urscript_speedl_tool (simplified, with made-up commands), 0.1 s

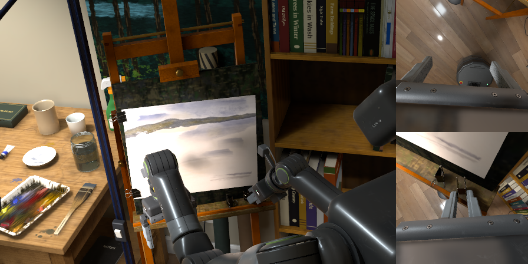R 37 1147 1427, -45 75 48, 76 4 65, 18. L -179 1090 1240, 0 100 0, 89 0 46, 110. Camera 2138, -6 54 84, 99 10 0

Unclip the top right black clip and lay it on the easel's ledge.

right: speedl(in_tool([-0.004, 0.005, 0.017, 0.00, 0.00, 0.00]), a=5)
right: rq_move(157)
left: speedl(in_tool([0.000, 0.000, 0.000, 0.00, 0.00, 0.00]), a=5)
left: rq_move(0)
